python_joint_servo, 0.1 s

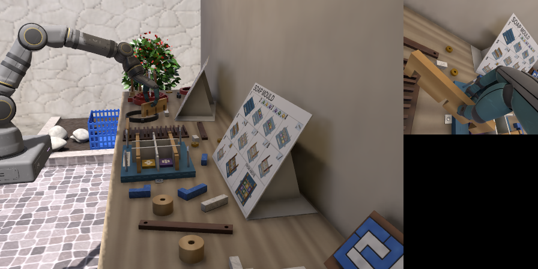R joints -36 27 -20 82 -27 52 68, 575 113 160, 0 0 -100, 81 -58 0, 8, tips 13 29 105, 18 49 106, 3 49 105. Torso joints 533. Base. Camera 531 -1267 490, 16 93 -32, 99 -17 0
arm.servo_j([-0.624, 0.479, -0.344, 1.435, -0.467, 0.915, 1.195])
arm.gripper.move(0.008)
arm.move_thumb(0.013, 0.029, 0.105)
arm.move_index(0.018, 0.049, 0.106)
arm.move_middle(0.003, 0.049, 0.105)
torso.move(0.533)
base.move(0.000, 0.000, 0.000)

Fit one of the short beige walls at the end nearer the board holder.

arm.servo_j([-0.638, 0.508, -0.393, 1.400, -0.466, 1.024, 1.337])
arm.gripper.move(0.000)
arm.move_thumb(0.013, 0.038, 0.102)
arm.move_index(0.017, 0.045, 0.104)
arm.move_middle(0.003, 0.045, 0.104)
